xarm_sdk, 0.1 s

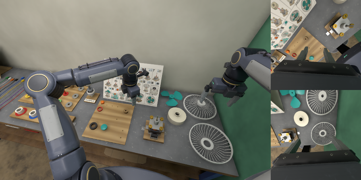R 465 -280 284, 0 0 -100, -1 -100 0, 110. L 458 119 215, 0 -1 -100, -79 -61 1, 55. Base. Camera 53 16 712, 69 14 -71, 19 -98 0
right.set_servo_cartesian([465.1, -280.3, 283.7, -180.0, 0.0, -0.5])
right.set_gripper_position(850)
left.set_servo_cartesian([457.9, 119.3, 215.4, 179.7, -0.3, -52.2])
left.set_gripper_position(421)
base.move(0.0, 0.0, 0.0)

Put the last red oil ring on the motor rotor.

right.set_servo_cartesian([465.1, -280.3, 283.7, -180.0, -0.1, -0.5])
left.set_servo_cartesian([465.4, 174.4, 216.1, 180.0, 0.1, -43.8])
